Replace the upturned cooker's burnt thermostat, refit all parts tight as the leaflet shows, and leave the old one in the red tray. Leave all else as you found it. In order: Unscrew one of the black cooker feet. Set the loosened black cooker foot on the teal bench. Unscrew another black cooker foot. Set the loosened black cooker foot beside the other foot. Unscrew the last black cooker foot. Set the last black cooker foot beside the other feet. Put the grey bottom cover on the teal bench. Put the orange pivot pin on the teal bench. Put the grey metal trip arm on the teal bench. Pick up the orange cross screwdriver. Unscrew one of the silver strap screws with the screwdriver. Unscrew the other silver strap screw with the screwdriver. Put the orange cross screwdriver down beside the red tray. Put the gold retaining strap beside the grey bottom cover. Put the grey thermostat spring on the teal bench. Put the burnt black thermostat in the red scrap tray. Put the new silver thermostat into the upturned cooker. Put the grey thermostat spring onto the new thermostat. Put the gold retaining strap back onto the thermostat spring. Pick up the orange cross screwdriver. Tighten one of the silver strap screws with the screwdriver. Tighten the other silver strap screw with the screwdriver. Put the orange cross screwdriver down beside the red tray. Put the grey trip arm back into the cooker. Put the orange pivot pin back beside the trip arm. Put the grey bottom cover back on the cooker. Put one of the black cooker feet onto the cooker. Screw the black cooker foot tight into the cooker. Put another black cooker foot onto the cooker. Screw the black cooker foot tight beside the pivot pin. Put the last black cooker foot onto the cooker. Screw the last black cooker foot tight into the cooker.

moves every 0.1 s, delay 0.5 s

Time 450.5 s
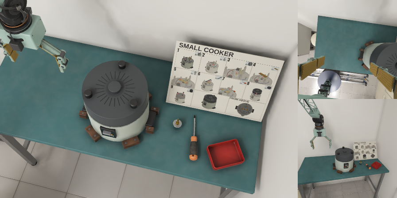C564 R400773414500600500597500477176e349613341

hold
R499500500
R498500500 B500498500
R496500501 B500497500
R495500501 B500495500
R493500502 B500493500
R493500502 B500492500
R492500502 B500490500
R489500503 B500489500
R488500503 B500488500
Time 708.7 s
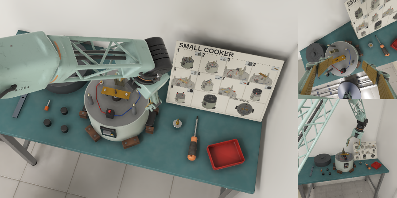C564 R488772388486597519572523435126e421625314

R489515506497494500500
hold
hold
hold
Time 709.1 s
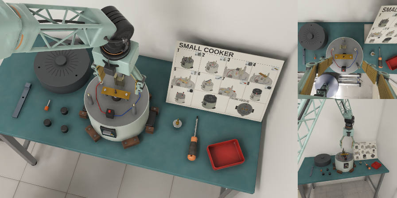C564 R473773396499600504595502469126e406620325

hold
hold
hold
R499504500
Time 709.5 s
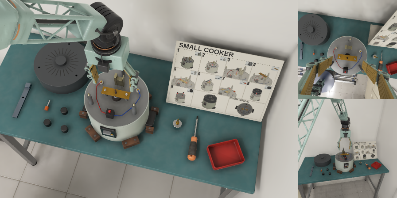C564 R469778398500600500597500477126e403622331

R499510500
R500521501
R500530500
R500535500
R500532500
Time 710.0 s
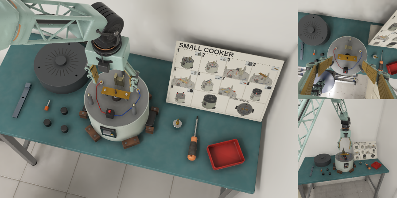C564 R469778399500600500597500477126e404622331

R500523500
R500513500
R499504499
R500502500
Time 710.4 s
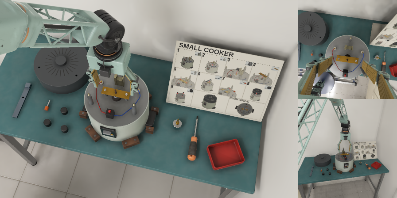C564 R469788399499600500597500477126e406626334

R500500500
R500500500500500500460
R500500500500500500460
R500500500500500500460
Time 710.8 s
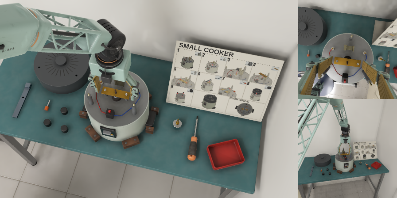C564 R469797399500600500597500477126e410630337

R500500500500500500460
R500500500500500500460
R500500500500500500490
R500500500500500500490
R500500500500500500490
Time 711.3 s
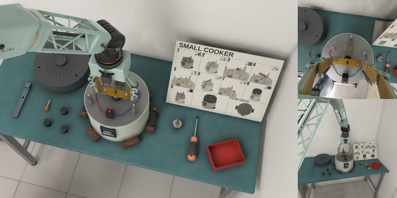C564 R469797399500600500597500477122e410630337

hold
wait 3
R500496500
R500493500
hold
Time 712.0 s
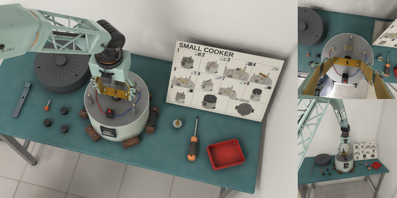C564 R469797399500600500597500477109e410630337

R500498500
R500499500
hold
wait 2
R500488500
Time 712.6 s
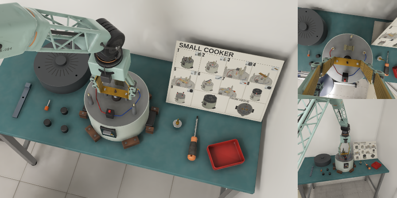C564 R469795399500600500597500477109e409629337

R500476500
R499462500
R498458502
R488461510
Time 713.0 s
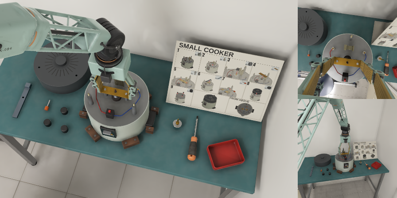C564 R469795399500600500597500477109e409629337

R477471519
R466485529
R460494534
R457500536
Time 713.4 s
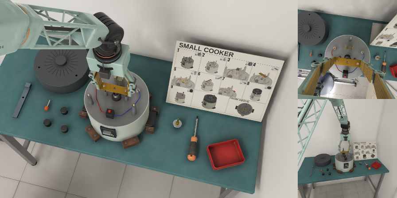C564 R469786399500600501597500477109e406625333

R457502536
R457505536
R457508536
R458511535
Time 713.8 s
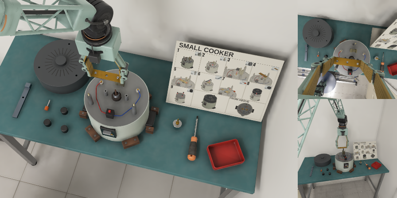C564 R460773406500600500597500477109e397619333

R459513534
R460518534
R461522533
R464528531
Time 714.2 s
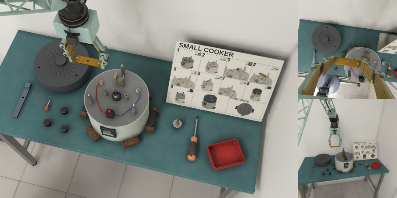C564 R441774421501600499597499477109e387621342

R466534528
R471540525
R476545521
R482550515
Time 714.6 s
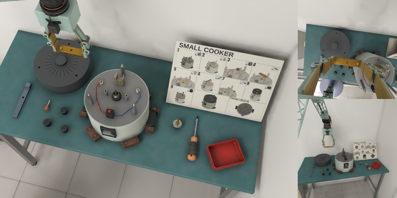C564 R424779436501600499597499477109e380625353

R487552511
R493546506
R497537502
R500520500
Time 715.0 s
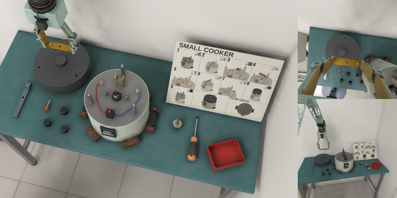C564 R409793449500600498597499477109e374635365

R501507500
hold
hold
hold
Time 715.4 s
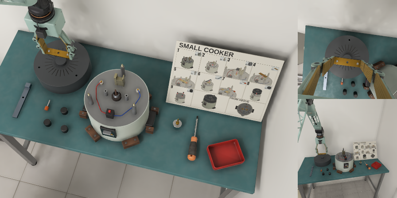C564 R403814454500600499597500477109e374647376

hold
R500503499
R499508499
R499513499
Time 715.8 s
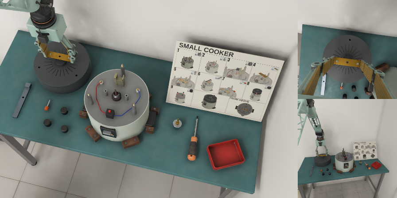C564 R403820454500600500597500477109e375650378

R499515500
R500510500
hold
hold
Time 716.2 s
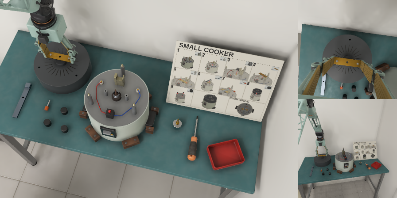C564 R403821454500600500597500477109e375650378

R500501500500500500514
hold
hold
hold
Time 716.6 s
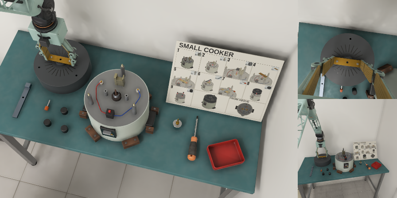C564 R403825454500600500597500477109e375653380

hold
hold
hold
hold
R500490500
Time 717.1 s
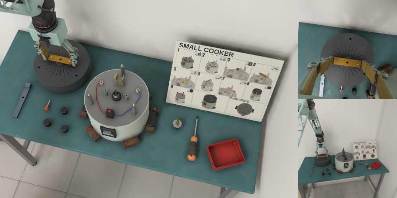C564 R403826454500600500597500477123e375653380

R500478500
R502462499500497500500
R504454496500493500460
R509448493500490500460
R513447488499489500460
R519451484499489501500
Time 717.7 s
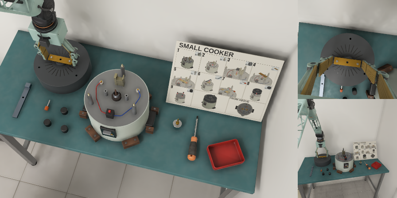C564 R403824454500600500597500477123e375652379

R525455479498489501460
R531461475498488500460
R534467472498488500460
R537472468499488500469
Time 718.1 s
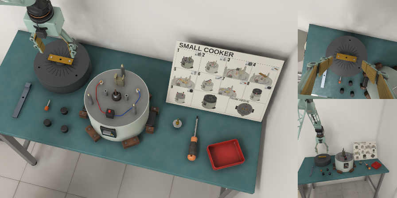C564 R405806452500600501599500486123e373640371

R540477466499488500500
R542482466499489500500
R543487465498489500500
R543490464498488499500
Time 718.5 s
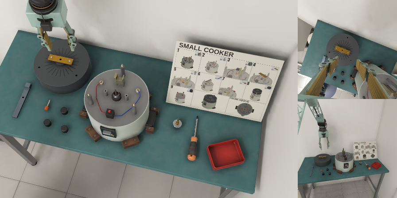C564 R414786444500600501600500503071e376629358

R543493464498488499500
R543495463499488499500
R544499464499489499500
R543501464499489499500
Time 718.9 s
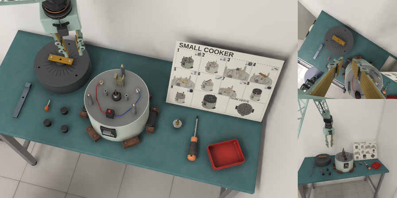C564 R431776430500600502598500520041e383622346

R542505466499489499500
R534513472499492499500
R523519481499496499500
R510515492
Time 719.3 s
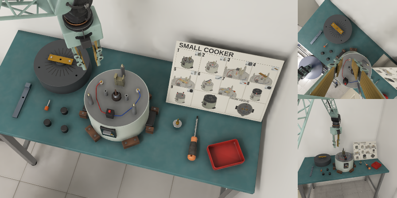C564 R449772415499600501593500538041e391619337

R503506498499500498500
R499499501499500498500
hold
R500500500
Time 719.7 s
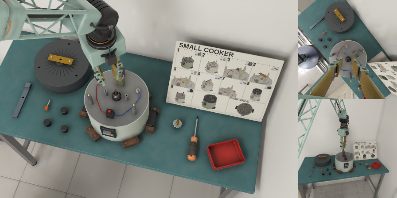C564 R466774401499600502586500551041e401620330

hold
hold
hold
R500504500
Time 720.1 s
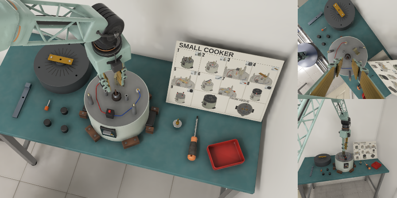C564 R468778398499600501585500553041e404622331

R501510500
R501523500
R500535500
R500541500
R500537500
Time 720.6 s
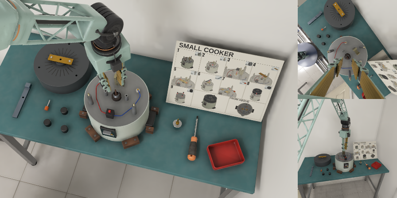C564 R469778398500600500585500552041e403622331

R500524499
R500514500
hold
hold
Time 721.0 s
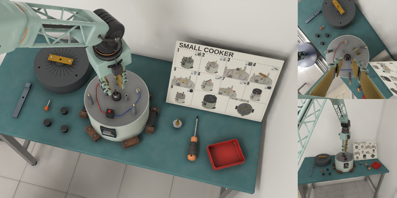C564 R469787398500600500585500552041e407626334

hold
R500500500500500500460
hold
hold
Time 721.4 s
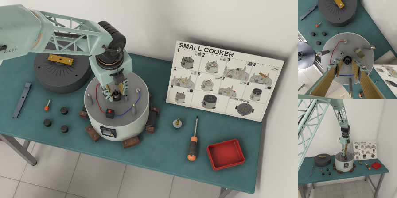C564 R469798398500600500585500552041e410631338

hold
hold
hold
hold
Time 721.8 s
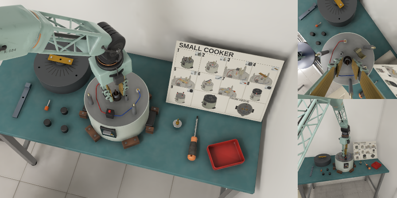C564 R469799398500600500585500552041e410631338

hold
R500491500
R500481500
R500474500
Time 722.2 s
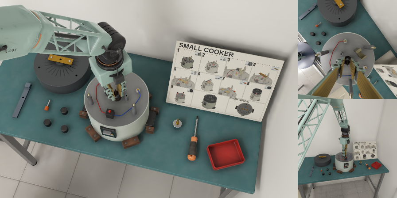C564 R469799398500600500585500552023e410631338

R500473500
R500467500
R497462500
R485465499
R470473498499499501500
